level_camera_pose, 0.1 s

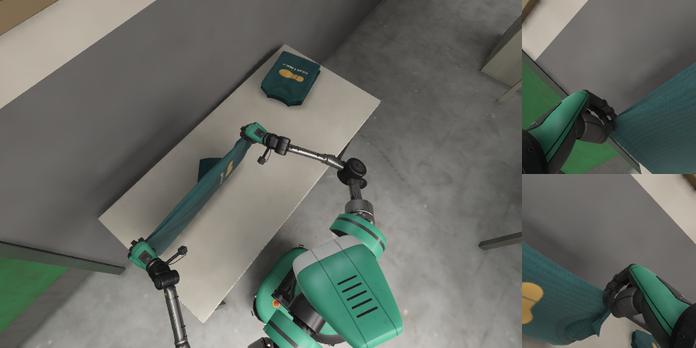R -68 1121 662, -40 86 31, -68 -51 53, 0, tips 15 44 122, 19 58 125, 5 58 125, -12 53 122, -28 55 109. L -449 1121 180, -40 86 32, 67 51 -53, 1, tips 18 -42 123, 25 -59 126, 4 -58 126, -13 -52 122, -28 -54 109. Base. Camera 2248, 0 92 40, 100 0 0
R483780415460586531432449553000t500500500i500500500m500500500r500500500l500500500 L388780295460586532567551447001t500500500i500500500m500500500r500500500l500500500 B500500500

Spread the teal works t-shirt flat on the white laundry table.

R480780418460586531433449553000t504525487i500482492m500491496 L384780298459586532567552447000t501472485i495519492m500510495r500499500 B485500500
